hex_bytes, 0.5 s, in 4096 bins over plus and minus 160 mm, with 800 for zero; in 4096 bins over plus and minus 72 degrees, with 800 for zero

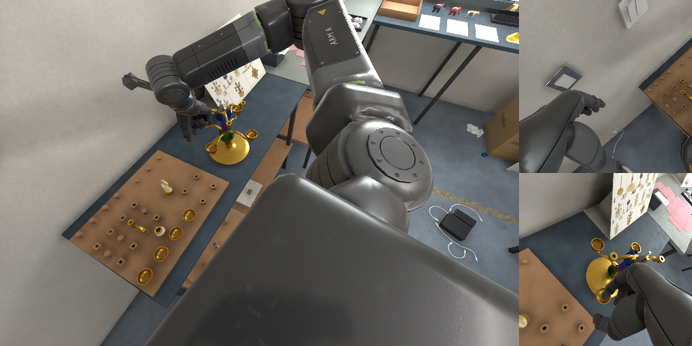R -200 467 439, -13 97 -23, 19 25 95, 13, tips 15 27 124, 16 67 125, 7 44 74, -10 40 66, -21 40 59. L -510 158 -8, 21 97 -15, 79 -26 -56, 96, tips 15 12 123, 21 -106 124, 4 -106 125, -13 -107 122, -28 -104 102. Base. Head -55 57. Camera 700, 0 84 54, 100 0 0

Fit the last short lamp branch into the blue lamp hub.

9E959EA7A9166782E0DD3800800800800800800800800800800800800800800800800800800800800800000800800800800800800800800800800800800800800800800800800800800
